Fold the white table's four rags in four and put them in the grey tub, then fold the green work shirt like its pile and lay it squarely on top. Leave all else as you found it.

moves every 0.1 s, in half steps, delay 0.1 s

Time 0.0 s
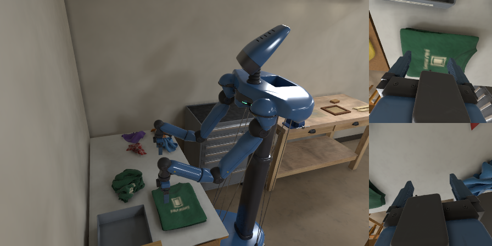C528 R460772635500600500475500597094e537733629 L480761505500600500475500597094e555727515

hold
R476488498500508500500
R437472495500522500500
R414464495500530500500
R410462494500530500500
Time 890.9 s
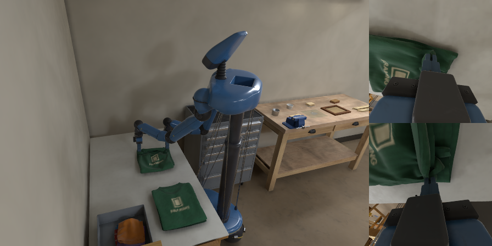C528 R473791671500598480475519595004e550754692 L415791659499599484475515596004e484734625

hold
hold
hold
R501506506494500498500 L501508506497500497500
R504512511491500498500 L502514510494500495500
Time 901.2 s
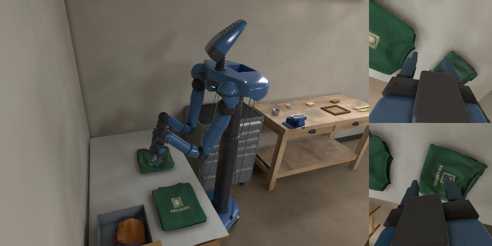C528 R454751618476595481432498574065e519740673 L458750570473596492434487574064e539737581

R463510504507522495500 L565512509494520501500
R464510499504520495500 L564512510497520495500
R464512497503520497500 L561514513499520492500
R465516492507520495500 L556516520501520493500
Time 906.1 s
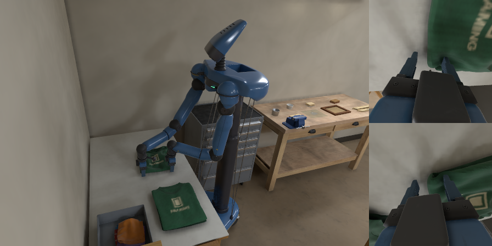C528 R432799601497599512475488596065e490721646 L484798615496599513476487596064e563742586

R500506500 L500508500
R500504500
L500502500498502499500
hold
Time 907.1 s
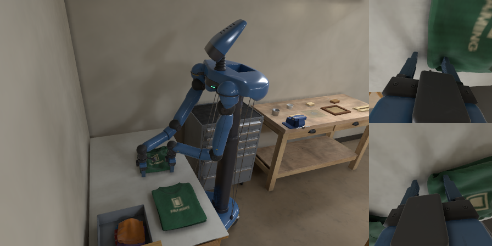C528 R432800601496599513476487596065e490720646 L484799615497599513476487596064e563742586

hold
hold
R500500500500500500497 L500500500500500500497
hold
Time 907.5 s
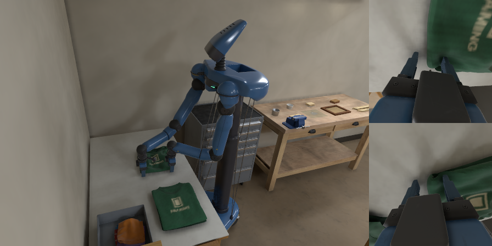C528 R431800601496599513476487596059e490720646 L484799615497599513476487596058e563742586

R501500498500500500497 L501500498500500500497
hold
R500500500500500500497 L500500500500500500497
hold
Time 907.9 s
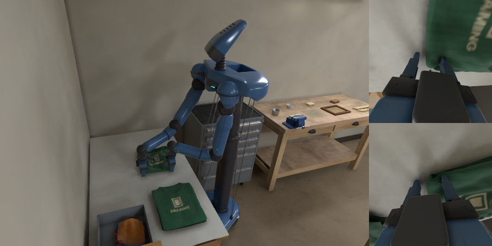C528 R432800601496599513476486596053e490720645 L484799615497599513476487596052e563742586

R500500500500500500497 L500500500498500499497
hold
R500500500500500500497 L500502500500500500497
hold
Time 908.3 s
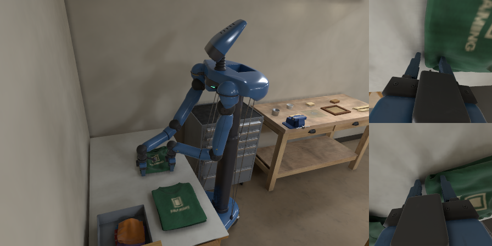C528 R432800601496599513476486596047e490720645 L484799615497599512476487596046e562742586

R500500500500500500497 L501500498500500500497
hold
R501500498498500499497 L500500500500500500497
hold
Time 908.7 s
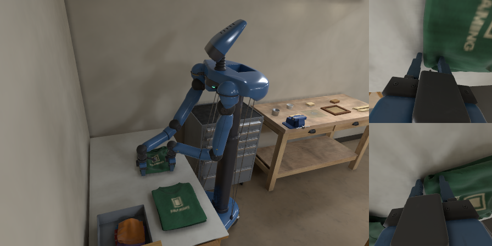C528 R432800601496599513476486596041e490720645 L484799615497599513476487596040e563742586

R500502500500500500497 L500502500500500500497
R500504500
R500504500500500500497 L501504498498500499497
R500504500
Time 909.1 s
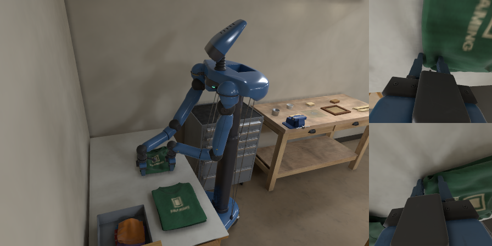C528 R432800601497599513476486596035e490720645 L484799615497599513476487596035e563742586

R500504500500500500497 L500504500500500500497
R500504500
R500506500500500500497 L500504500500500500497
hold
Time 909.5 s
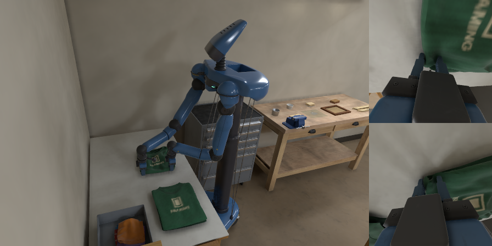C528 R431800601496599513476486596030e490720645 L484799615497599513476487596030e563742586

R500506500498500499497 L500506497498500499497
hold
R500506500500500500497 L500504500500500497497
hold
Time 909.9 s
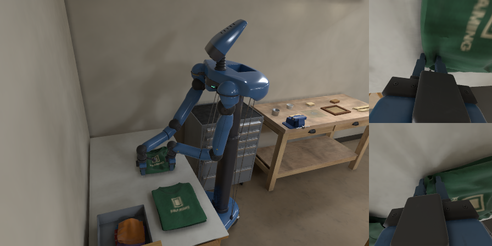C528 R431800601496599513476486596026e490720645 L484800615497599513476487596026e562742586

R500508500498500499497 L500506497500500500497
hold
R502506501500500500497 L500504500500500500497
L500506500
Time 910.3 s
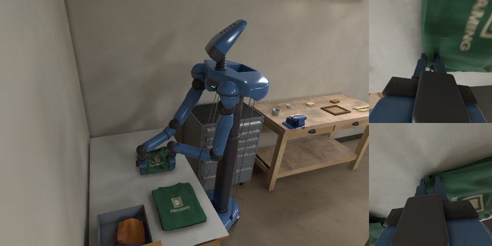C528 R431800601496599513476486596022e489719645 L484799615497599513476487596023e563742586

R502508501498500499497 L498506499498500499497
hold
R500506500500500500497 L501506498498500499497
hold
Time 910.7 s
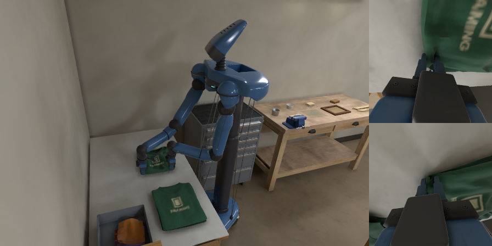C528 R431800601496599513476486596018e490720645 L484799615497599513476487596020e562742586

R500508500498500499497
hold
R502508501500500500497
L499506502
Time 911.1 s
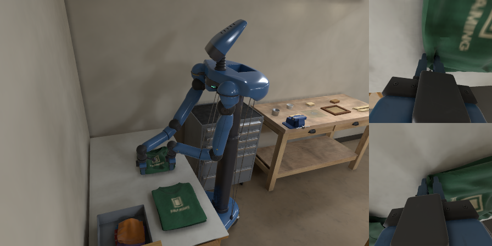C528 R431800601496599513476487596016e490720645 L484799615497599512476487596020e562742586

R499506504 L497506503
R499506507 L499506504501500498497
R499508507498500499497 L498506506
R498508509 L497506507
